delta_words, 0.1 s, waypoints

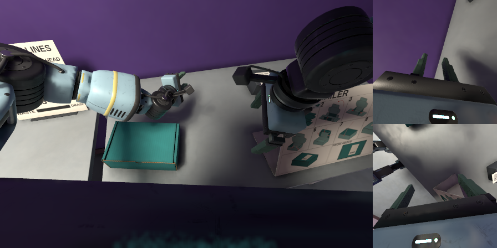R 168 311 207, -3 99 16, 16 -15 98, 110. L -12 427 508, 37 26 89, 16 93 -34, 38. Base. Head 2 56. Camera 592, 0 83 56, 100 0 0

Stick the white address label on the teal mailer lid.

R right 0 tipaway 0 L right 0 tipaway 0 B527436414 E501500
